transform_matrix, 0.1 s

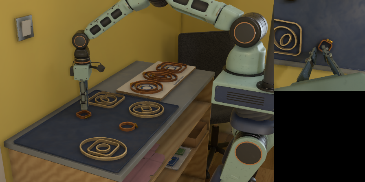R 655 103 49, 0 0 -100, -42 91 0, 22. Base. Camera -181 1296 693, 41 -83 -38, -90 -44 0
matrix: -0.907 -0.421 0.003 0.655 -0.421 0.907 0.001 0.103 -0.004 0.000 -1.000 0.049; gripper: 0.022
base: 0.000 0.000 0.000

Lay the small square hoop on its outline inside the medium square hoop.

matrix: -0.907 -0.421 0.003 0.656 -0.421 0.907 0.002 0.104 -0.004 0.000 -1.000 0.042
